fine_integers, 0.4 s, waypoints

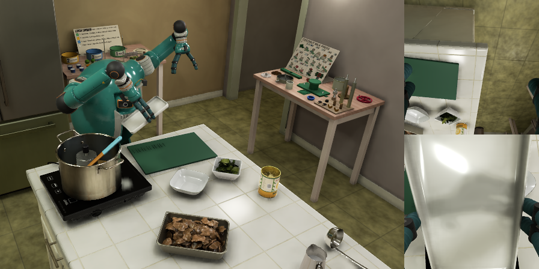R 524 -279 333, 23 43 -88, 93 -36 7, 109, tips 0 -65 146, 12 61 147, -12 61 147. L 279 310 305, 28 -11 -95, 35 94 0, 126, tips 0 75 145, 12 -74 146, -12 -74 146. Base. Camera 1594 -1388 1115, -49 71 -50, 80 59 6
52354,-27922,33306,-23306,-16252,-6496,10923,0,-6528,14609,1151,6103,14700,-1152,6107,14706,27890,30977,30520,4988,27952,-792,12610,0,7490,14519,1152,-7394,14629,-1152,-7388,14636,0,0,0

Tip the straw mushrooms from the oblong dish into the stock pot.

51634,-22427,24849,-24167,-17414,-3924,9431,0,-4144,14835,1152,3987,14872,-1151,4090,14887,27843,30934,30617,4980,27931,-793,12610,0,7441,14511,1152,-7385,14636,-1152,-7447,14636,9,-5,2
